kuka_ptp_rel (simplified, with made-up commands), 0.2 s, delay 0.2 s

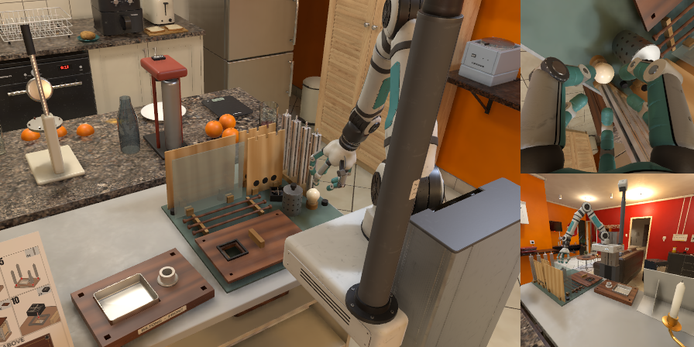R joints 33 29 123 51 25 -77, 507 -195 145, 34 17 -92, 94 -8 33, 57, tips 0 -36 146, 35 -11 146, 21 29 146, -21 30 146, -35 -12 147. Torso joints 860. Base. Camera -428 679 935, 70 -47 -53, -53 -84 5

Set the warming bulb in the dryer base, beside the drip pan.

PTP_REL {A1 -0.85, A2 1.30, A3 -1.55, A4 1.07, A5 -0.07, A6 0.16}
